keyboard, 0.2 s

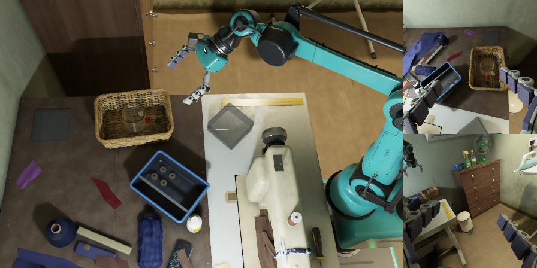R 789 977 795, -90 20 39, 43 42 80, 116. L -22 913 595, -66 70 -27, -38 0 93, 116. Camera 1227, 5 90 43, 100 -5 0

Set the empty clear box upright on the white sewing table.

L> a2
